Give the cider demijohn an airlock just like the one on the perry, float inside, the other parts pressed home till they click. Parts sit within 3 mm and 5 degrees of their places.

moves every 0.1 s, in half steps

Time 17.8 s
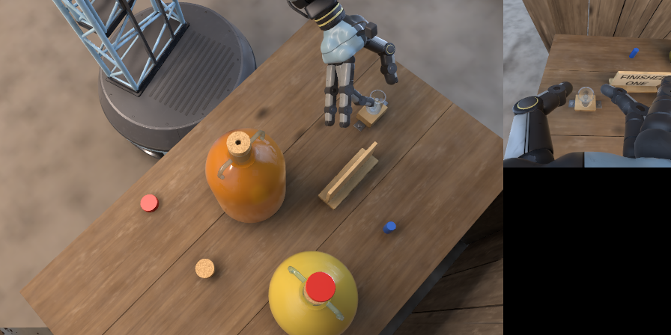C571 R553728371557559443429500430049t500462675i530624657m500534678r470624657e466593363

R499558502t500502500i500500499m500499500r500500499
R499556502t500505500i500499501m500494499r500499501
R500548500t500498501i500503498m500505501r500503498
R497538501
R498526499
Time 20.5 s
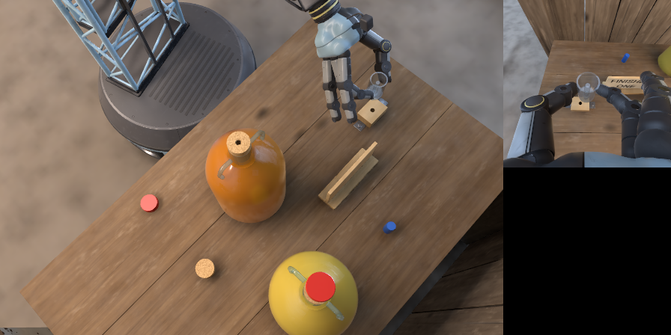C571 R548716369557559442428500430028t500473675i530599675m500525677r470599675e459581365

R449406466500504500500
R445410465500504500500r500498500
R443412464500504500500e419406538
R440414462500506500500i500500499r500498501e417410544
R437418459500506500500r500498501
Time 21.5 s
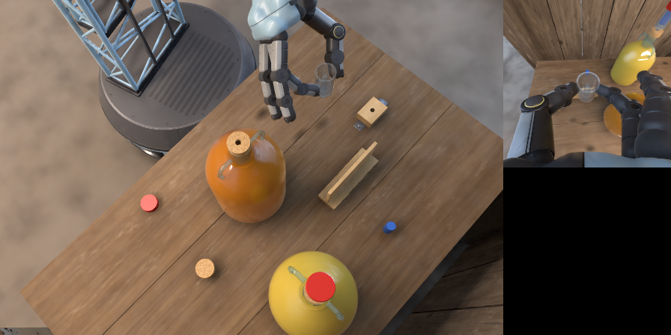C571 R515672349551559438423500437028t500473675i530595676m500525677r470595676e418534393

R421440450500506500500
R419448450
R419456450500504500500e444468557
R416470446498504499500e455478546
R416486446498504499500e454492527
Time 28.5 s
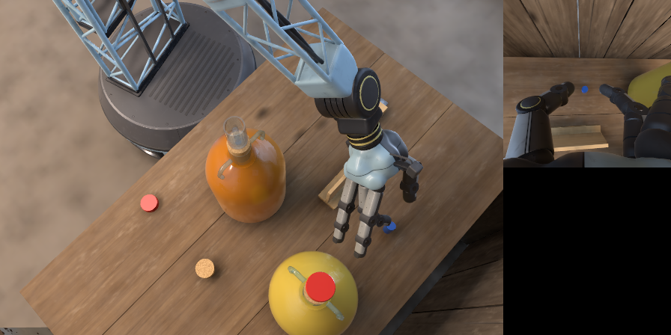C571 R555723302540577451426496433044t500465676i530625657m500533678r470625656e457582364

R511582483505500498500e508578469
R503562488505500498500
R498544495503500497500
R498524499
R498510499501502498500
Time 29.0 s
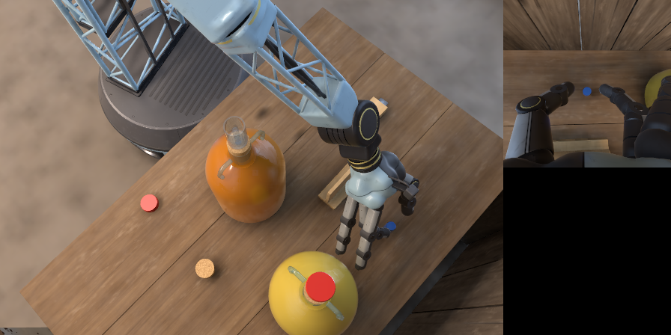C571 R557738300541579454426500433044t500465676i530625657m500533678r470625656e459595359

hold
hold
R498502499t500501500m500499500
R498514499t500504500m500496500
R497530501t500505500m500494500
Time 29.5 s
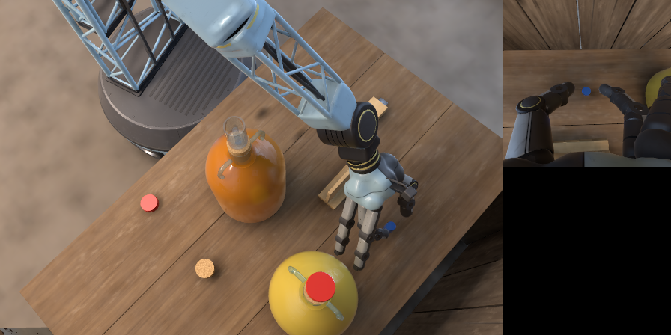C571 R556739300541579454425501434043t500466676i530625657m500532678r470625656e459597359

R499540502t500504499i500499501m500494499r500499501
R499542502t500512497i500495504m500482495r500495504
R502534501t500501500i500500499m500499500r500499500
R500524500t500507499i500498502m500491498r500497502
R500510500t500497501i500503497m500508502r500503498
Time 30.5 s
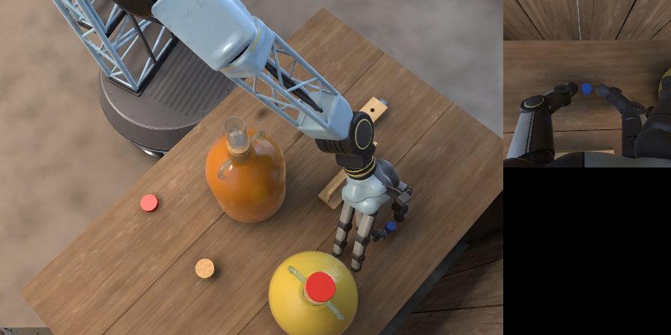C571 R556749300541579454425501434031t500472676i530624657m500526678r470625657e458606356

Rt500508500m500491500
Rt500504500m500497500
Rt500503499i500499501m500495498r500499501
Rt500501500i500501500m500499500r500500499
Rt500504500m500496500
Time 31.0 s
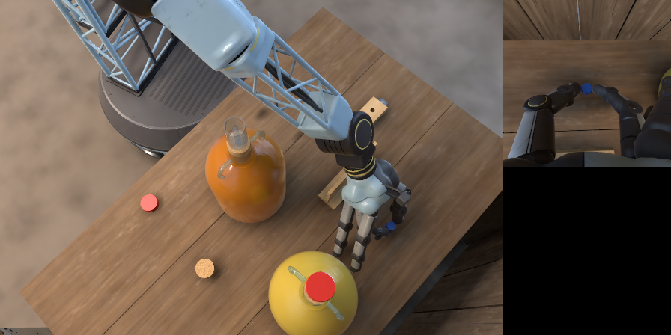C571 R556749300541579454425501434019t500477675i530625656m500520678r470623658e458606356

Rt500501500i500500501m500499500
Rt500504498i500496503m500493497r500500499
Rt500507497i500492507m500487495r500497502
R500498500t500508497i500493506m500487495r500494504
R500486500t500509497i500492506r500494504
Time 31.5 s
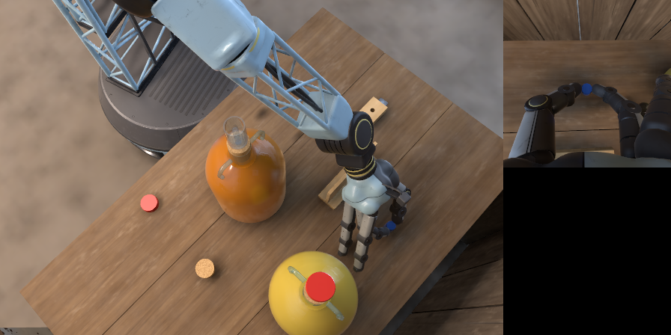C571 R556748300541579454425501434016t500479675i530618662m500518677r470611668e458606356

R500470500i500492506r500497502
R498448504i500492506m500488496r500499500
R496430509i500492505
R491414518499500502500i500492505
R485404526498500504500i500493504r500504497e492404536
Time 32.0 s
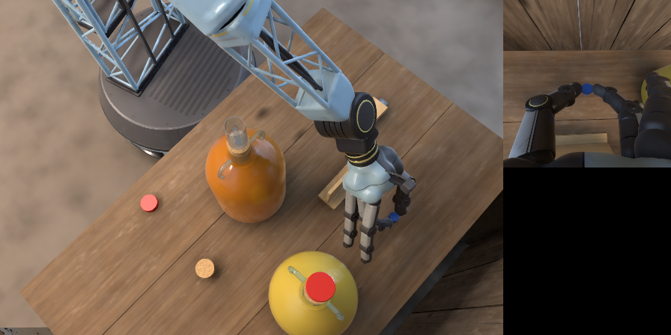C571 R555731302541578453425500434015t500479675i530606671m500518677r470603674e457592360

R478398532i500492504
R469400533498502504500
R459402531i500494503m500487495
R454406529i500494503
R443408522
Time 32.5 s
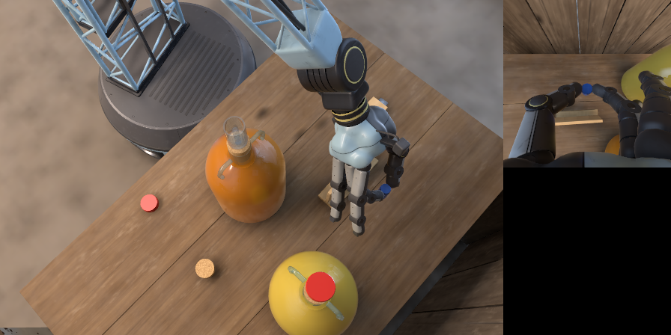C571 R545706311539578452425498434015t500479675i530597676m500518677r470602674e451566371

R439410518
R435412517
R432414513502502501500e457416562
R430416512
R430416512
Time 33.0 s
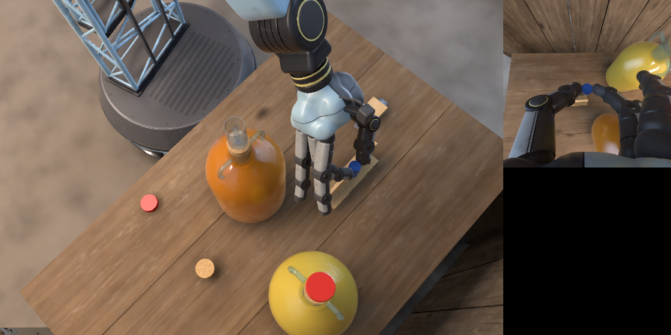C571 R527683315539578452424498435015t500479675i530595676m500518677r470602674e438544386

R428418512
R426418513502502501500
R424420512
R424422512
R421426513501502498500
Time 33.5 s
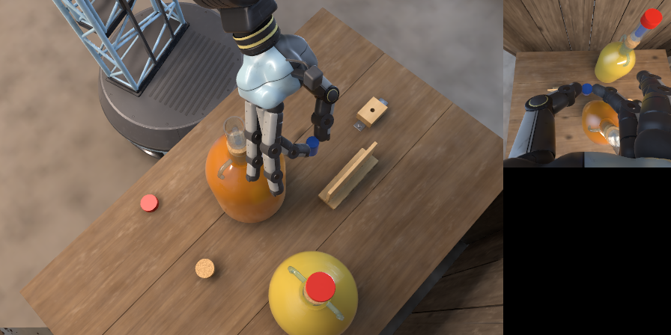C571 R508662318539579452424498436015t500479675i530595677m500518677r470602674e432525410

R417430513
R410442513
R413454516503500499500
R420476517503502499500
R430492512
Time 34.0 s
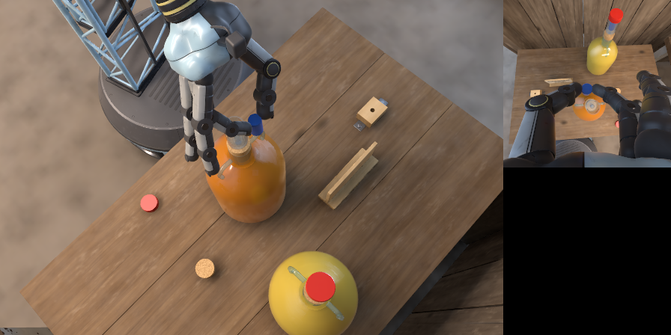C571 R486650322539578452422500437015t500479675i530595677m500518677r470602674e425516429

R452506511
R468510509502500501500
hold
hold
R500502500
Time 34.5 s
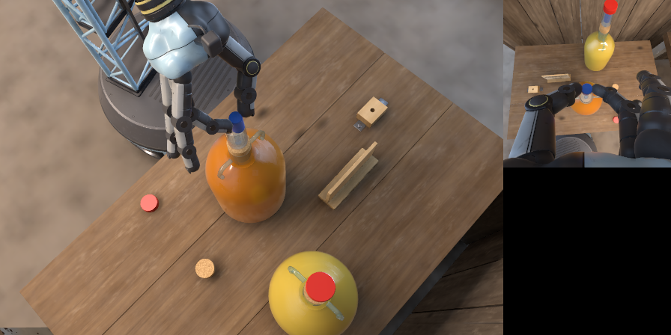C571 R481651323539579452422500437015t500479675i530595677m500518677r470602674e421515430

hold
hold
R493498506503500499500
R489500511506500500500
R488508513508500501500
R494520510508500501500
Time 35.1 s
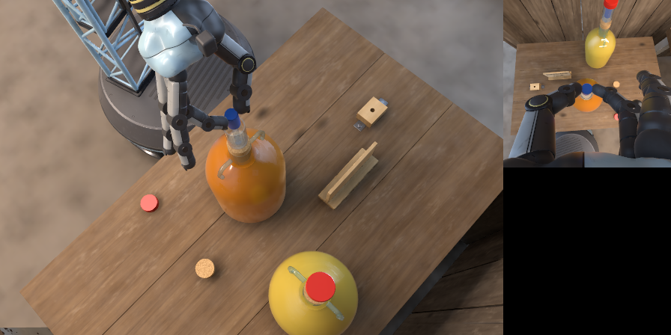C571 R479652325539580455422502437015t500479675i530595677m500518677r470602674e422515431

R497528503
R497528501
R499526502
R499524502
R500518500
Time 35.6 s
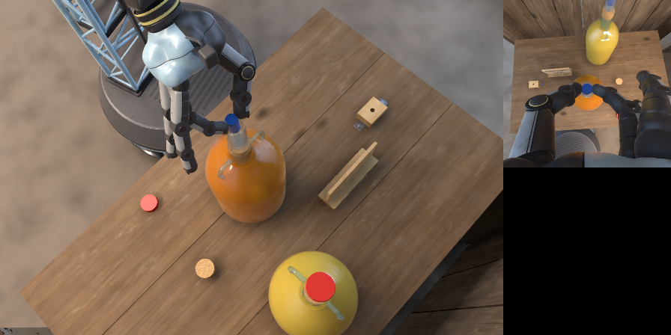C571 R479659326539581457422503437015t500479675i530595677m500518677r470602674e421517425

R500512500
hold
R500502500
hold
hold
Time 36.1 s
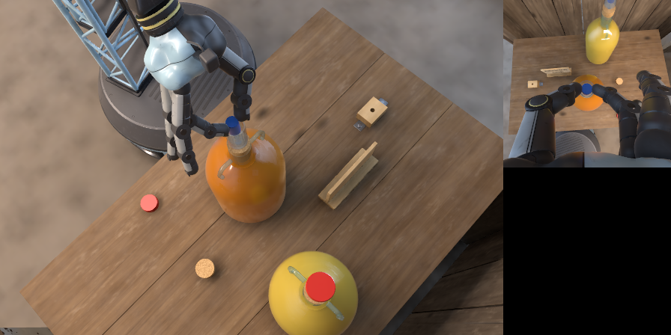C571 R479660326539581457422503437015t500479675i530595677m500518677r470602674e420517424

hold
R504502500
hold
hold
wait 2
R502500501t500507498m500489496r500506497
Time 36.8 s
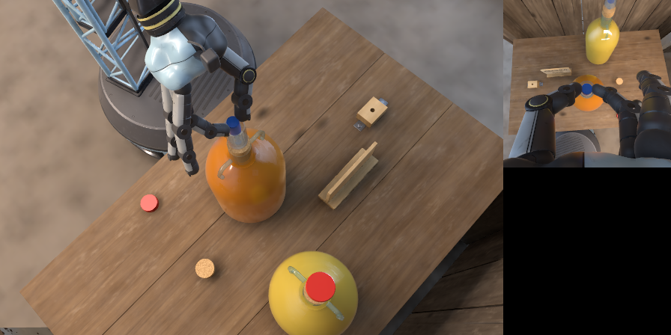C571 R479660326538581456422503437015t500479675i530595677m500518677r470602674e420517424

R502498501t500503499m500495498r500503499
Rt500499500m500499500r500499500
Rm500501500r500497502
Rt500499500
Rt500499500m500501500
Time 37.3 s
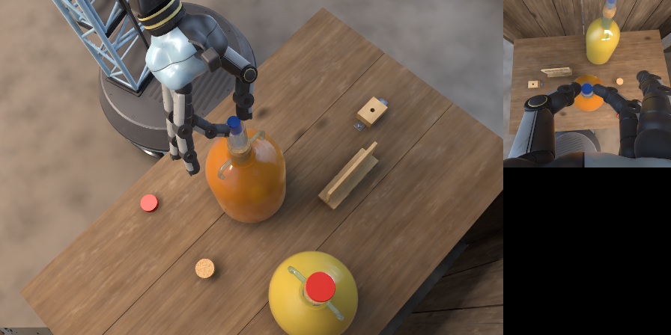C571 R479660326539581457422503437019t500478675i530595677m500520677r470600675e420517424

Rt500498500i500505497m500502500r500506496
Rt500494500i500510495m500507500r500508495
Rt500494500i500517491m500507500r500512492
Ri500516490r500517488
Ri500516489r500511492
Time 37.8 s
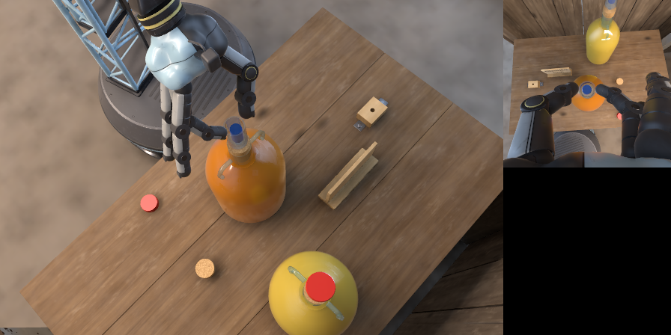C571 R479660326539581457422503437031t500472676i530610669m500526677r470612667e420517424

Ri500513490
Rt500498500i500510492m500501500r500505495
R495492502t500495501i500506495m500505501r500505495
R487480505t500492501m500508501
R473468513500502500500t500489500m500511500r500505496
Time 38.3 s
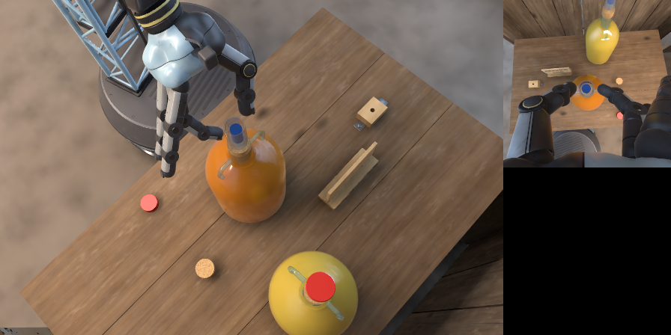C571 R478658326539581457422503437040t500467676i530624657m500531678r470617663e421516426

R460464518500506500500t500490500m500510500
R449478514501510503500
R441504502501514507500r500505495
R436534493503518510500r500503497
R429556495502522512500r500503497
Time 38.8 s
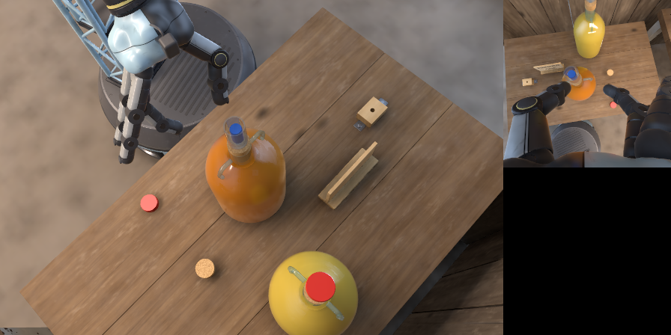C571 R464656328531583454416501445059t500458676i530625657m500540678r470621660e420514434

R436558498503520510500r500505496
R455546499503514508500
R470538499504510506500r500503497
R478536500503508503500
R477534499503508503500
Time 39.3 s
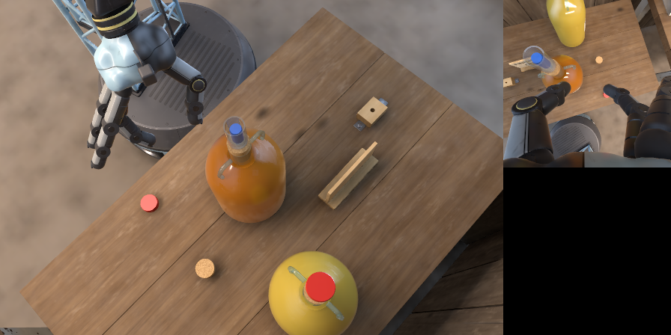C571 R453668327520586453410497456059t500458676i530625657m500541678r470625657e417517425

R473536498503508503500
R477540497503508503500
R477542497501508503500
R476542495502508501500
R476544495502508501500e465526453
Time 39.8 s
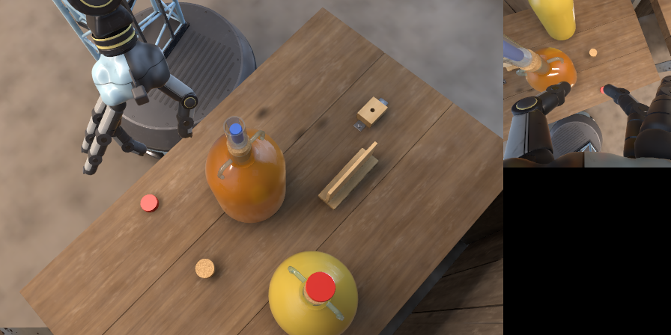C571 R446679326515587453407496463059t500458676i530625657m500541678r470625657e406522413

R470560494502510501500e460536438
R461578495500514500500e445550423
R453590494496516498500e436564413
R452594495494514498500e441572413
R454596496493514497500e451576415
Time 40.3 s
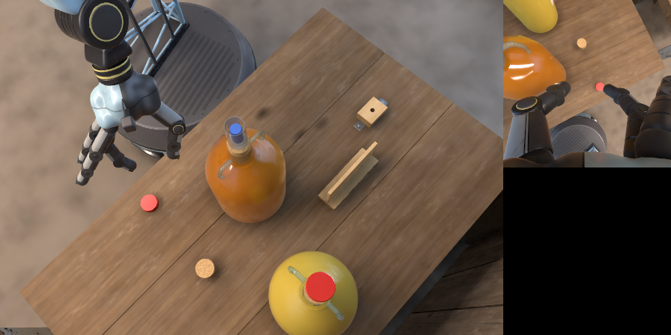C571 R435699324510587451404496474059t500458676i530625657m500541678r470625657e394535394

R453600498493514495500e465580417
R455600499493514495500e481582421
R458598498493514497500e480588423
R462598497492516499500
R465598496493516497500
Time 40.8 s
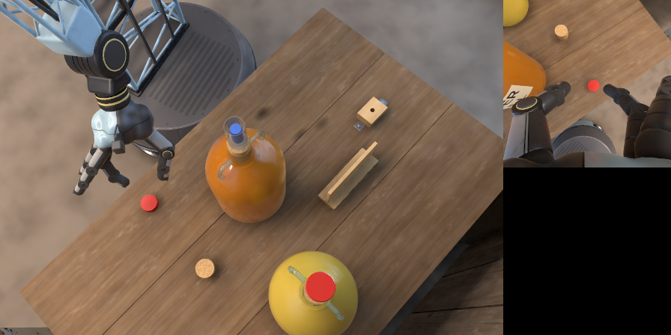C571 R424725323506584445401499487059t500458676i530625657m500541678r470625657e386558373

R473590498494512498500
R481576499494508498500
R490556498496508500500
R494540498
R499522497498502499500
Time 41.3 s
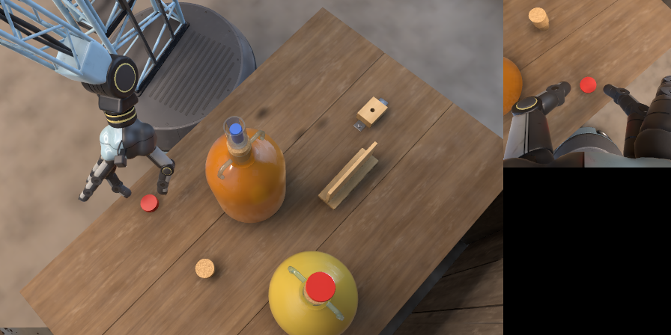C571 R420743322503581442400500495059t500458676i530625657m500541678r470625657e379578362

R500510500
hold
hold
R499512493t500502500m500498500
R495526487t500501500m500499500
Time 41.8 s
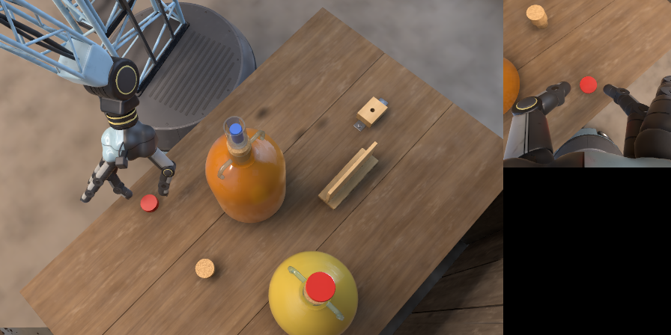C571 R420745321504581441400501495059t500458676i530625657m500540678r470625657e378581361

R495538485t500504499i500499501m500494499r500497502
R498538488t500502500i500500499m500499500r500500501
R501532492m500499500
R500522494t500505499i500499501m500494499r500499501
Rt500501500i500503497m500499500r500501500
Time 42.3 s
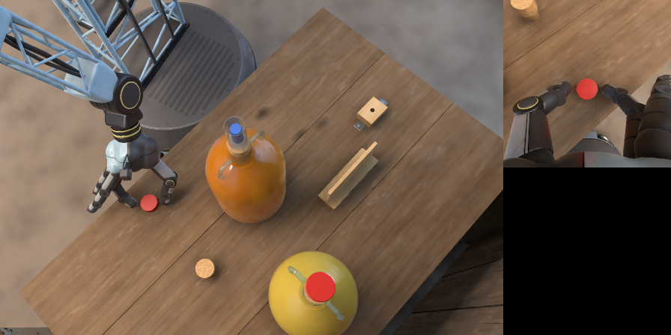C571 R419754318504581442400501495052t500461676i530621661m500537678r470624657e377590357

R500502500t500503500i500503497m500496500r500500501
Rt500499501i500504496m500502501r500501499
Rt500499500i500505496
Rt500501500i500504496m500499500
Rt500505500m500495500
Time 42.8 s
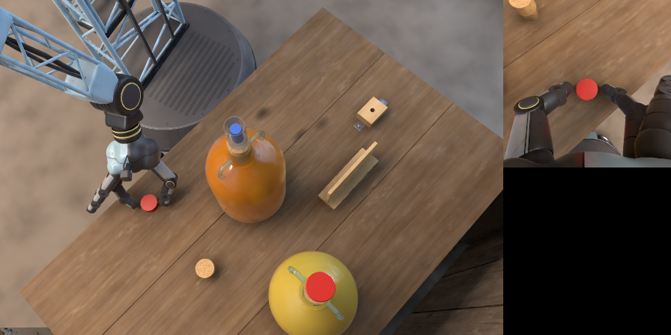C571 R419754318504581442400501495050t500462676i530624658m500536678r470621661e377590357

Rt500509500m500491500
Rt500511500m500489500
Rt500503499i500500501m500496499r500504496
Rt500505499i500495504m500492498r500501499
Rt500507498i500493506m500488496r500497503
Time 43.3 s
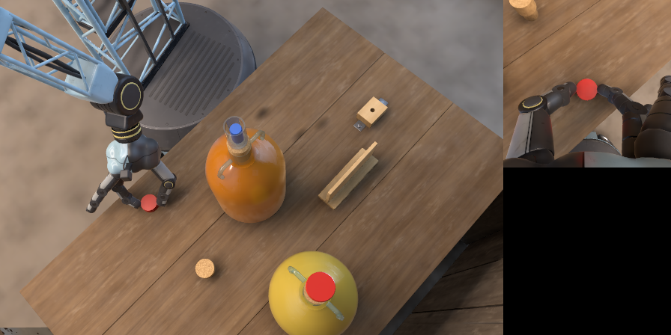C571 R419754318504581442400501495036t500469676i530622659m500528678r470619662e377590357

R500488500t500507498i500492506m500489497r500494505
R500474500t500509498i500492506m500488497r500493505
R502458501i500492506r500493505
R507446503i500492505
R515430506t500508498i500492505r500494504
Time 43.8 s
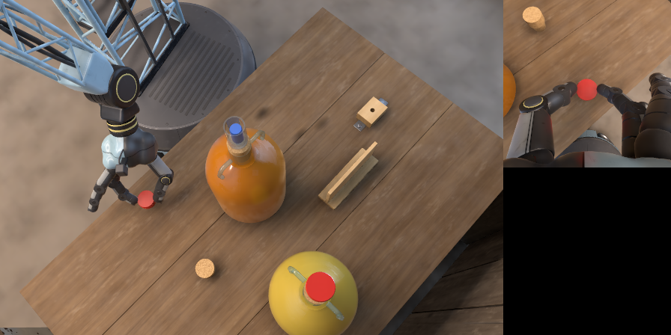C571 R420744319504581441400501495035t500470676i530610668m500528678r470610669e379582360

R523418512i500492505
R530408517501500503500i500492505e538406544
R538402518i500492505
R544400520i500491504
R547400522501500503500
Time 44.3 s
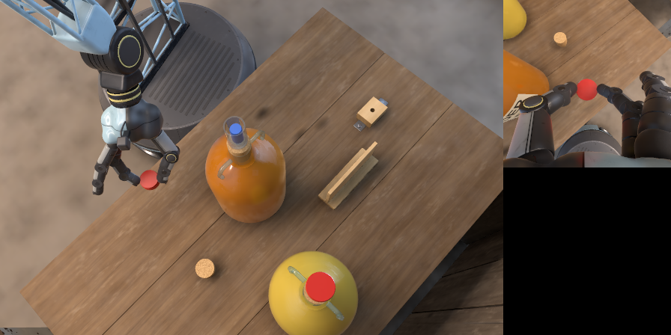C571 R429720323503581442400500495035t500470676i530597675m500528678r470606672e389557373

R550400520
R553402519501500503500
R552402521
R552402521501498503500
R554402522
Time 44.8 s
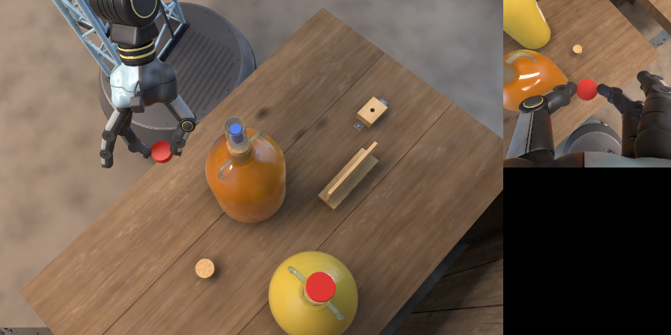C571 R443694329502581442400498494035t500470676i530595676m500528678r470606672e407533395

R556404521501498503500
R556404521e555438613
R557404519502498501500
R558408517500496500500
R561412514498494499500
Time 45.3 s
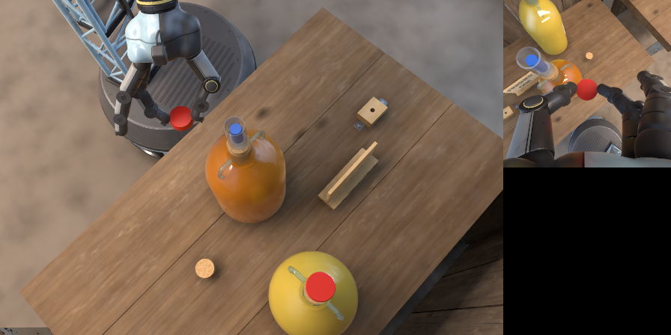C571 R458669335502581442400497492035t500470676i530595676m500528678r470606672e420517424

R567420510499494497500
R572428504497492497500
R571448495499492497500
R563470489502494496500
R549488486502496496500
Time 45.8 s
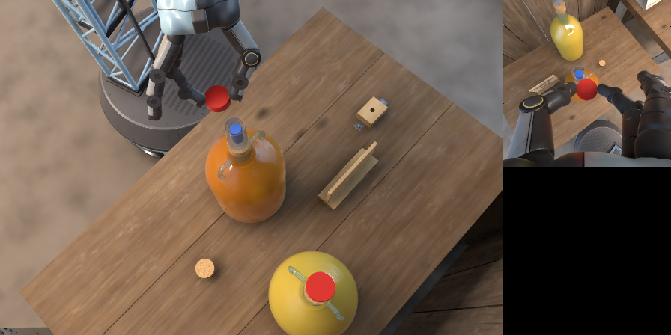C571 R475655335508581442401500486035t500470676i530595676m500528678r470606672e424513437

R533498488501496498500
R518502494
hold
R500498500
R500498500
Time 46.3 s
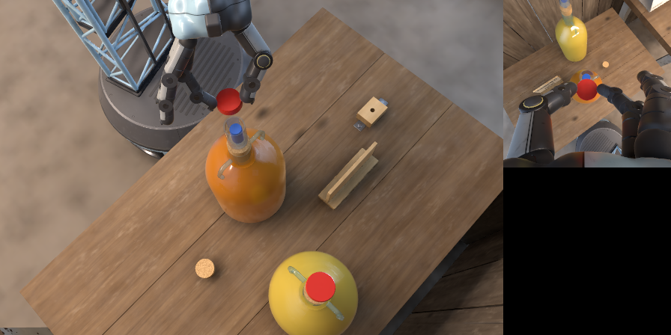C571 R478655334509581442401500485035t500470676i530595676m500528678r470606672e425514435

Rt500509498m500486496
R501500492t500513496m500480493
R502500484m500479493
R504502476t500514496i500500501m500478493r500499500
R504504474
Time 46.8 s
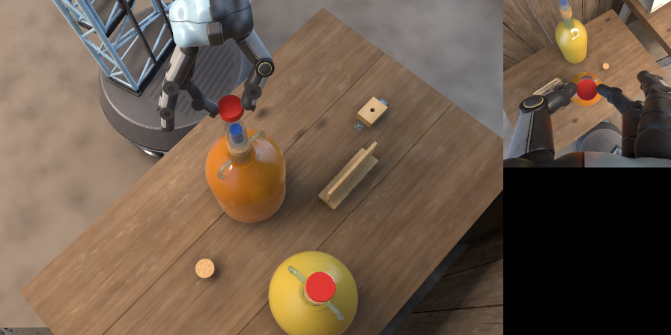C571 R479655330509581442401500485033t500470676i530596676m500527678r470604672e425515432

R504508474m500479493r500498501
R503514477i500499500r500496502
R502520484
R502526494e502510473
R502526501r500497502
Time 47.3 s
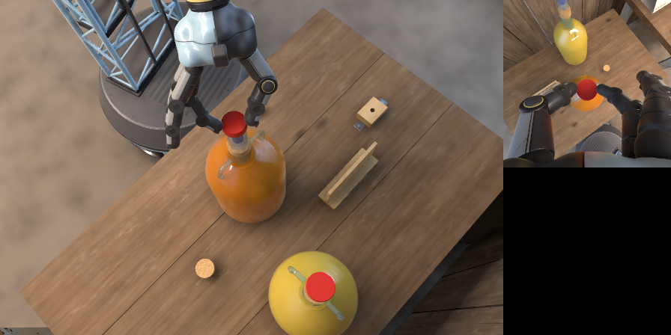C571 R480660326509581442401500485033t500470676i530594676m500527678r470601674e426517425

R500524500
R500520500
R500514500r500500499
R500514500
R500514500
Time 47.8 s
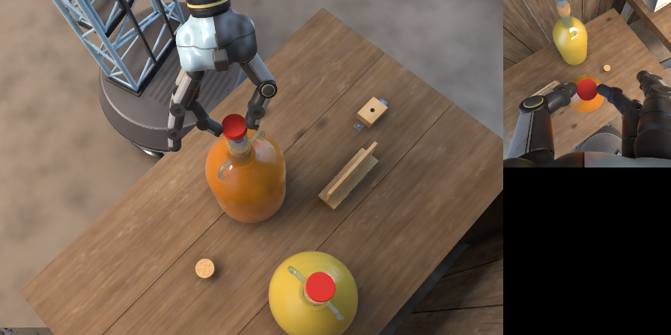C571 R480663326509580441401500485034t500470676i530595676m500528678r470599675e427518422

Rr500496501
hold
hold
R500508500t500508498m500488497r500500501
R500504500t500501500m500499500r500502499
R500500500t500499500m500501500r500502499
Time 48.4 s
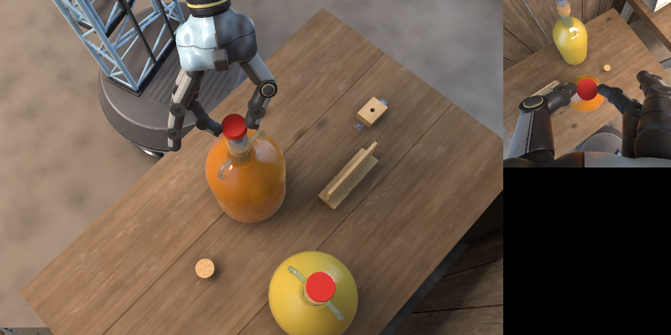C571 R480663326509581442401500485036t500470676i530595676m500529678r470596675e427518423

R500496500
R500486500t500499500
R500476504t500499500m500501500r500501500
R498464514496500498500t500495500m500504500
R496458526492500499500t500492500i500514493m500508500r500513493
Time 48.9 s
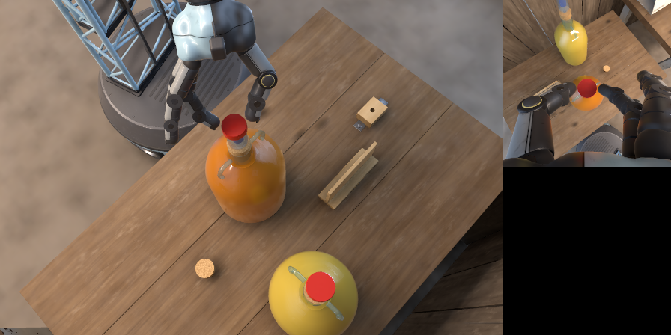C571 R480657328510580440401501485041t500467676i530595676m500531678r470598675e426516427

R494458541486500498500t500490500i500517491m500510500r500517490
R493464553483500499500t500492500i500521488r500516490
R493470560481500499500i500517488r500515489
R489476563479500498500i500512490r500511491
R489484558482500497500r500508493
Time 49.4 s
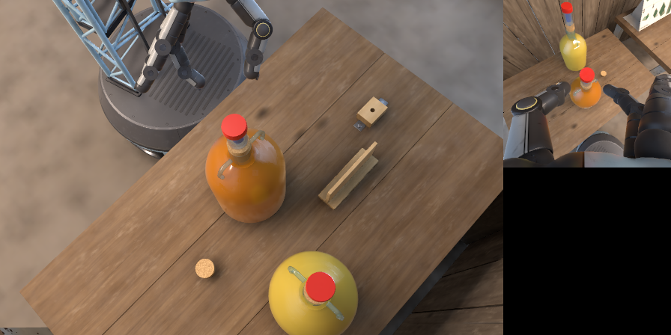C571 R477648342511569428401500485059t500458676i530619662m500540678r470621660e423511445

R493490545488500497500i500505496
R496496526r500502498
R498500510
Ri500505496
Rr500501500
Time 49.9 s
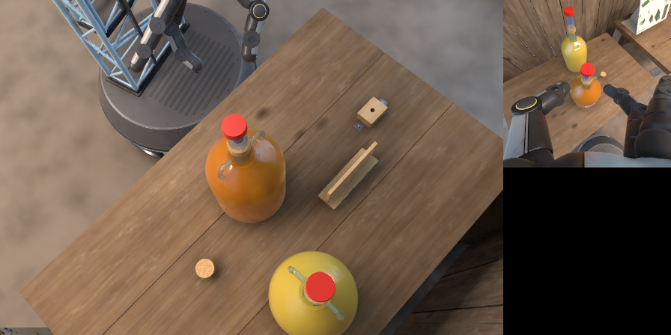C571 R477647347512566426401500485059t500458676i530623658m500540678r470624657e422510451

Ri500502498
hold
hold
hold
hold
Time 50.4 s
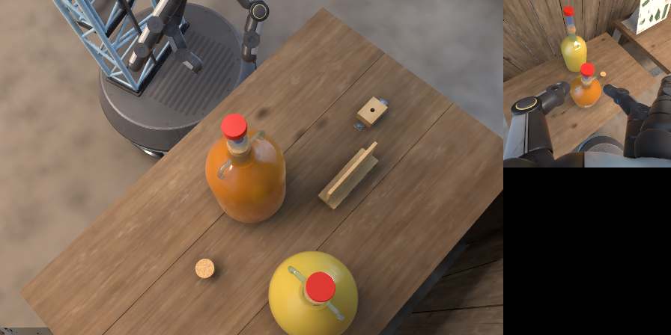C571 R477647347512566426401500485059t500458676i530625657m500540678r470625657e422510451

hold
hold
hold
hold
hold
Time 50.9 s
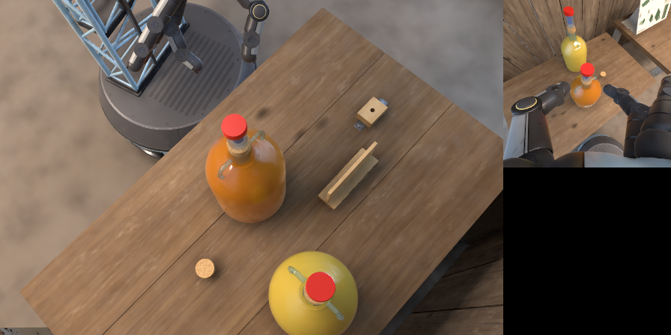C571 R477647347512566426401500485059t500458676i530625657m500540678r470625657e422510451

done
